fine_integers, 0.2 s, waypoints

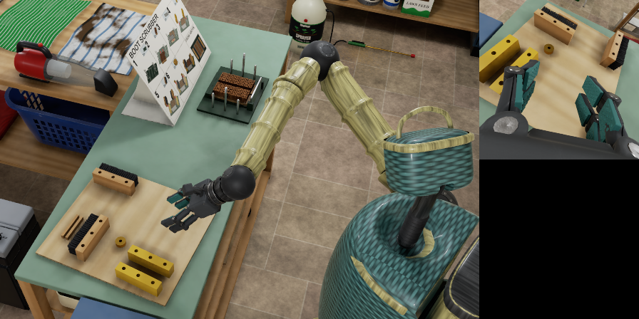R 589 218 134, 59 40 -70, 56 -83 0, 67. Camera -99 867 1417, 40 -53 -75, -76 -65 5
58913,21769,13352,-25848,-7842,-10860,6749

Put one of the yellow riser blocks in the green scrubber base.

57144,26955,12837,-26226,-6384,-11829,6749
